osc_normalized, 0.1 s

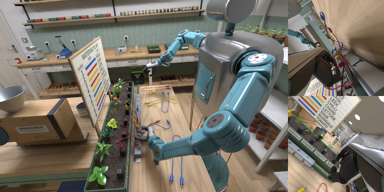R 444 -332 176, 36 0 -93, 93 0 36, 12, tips 17 28 106, 18 66 108, 6 44 74. L 545 179 71, 89 -41 -21, 42 91 1, 1, tips 18 -35 106, 18 -59 108, 7 -43 71. Base. Camera 479 717 652, 1 -84 -54, -100 3 -7

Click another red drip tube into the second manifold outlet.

[0.000, 0.000, 0.000, 0.000, 0.000, 0.000, 0.74, 0.000, 0.000, 0.000, 0.000, 0.000, 0.000, 0.000, 0.000, 0.000, 0.000, 0.000, 0.000, 0.000, 0.000, 0.000, 0.89, 0.000, -0.004, -0.006, 0.000, 0.000, 0.000, 0.000, 0.000, 0.000, 0.000, 0.000, 0.000]
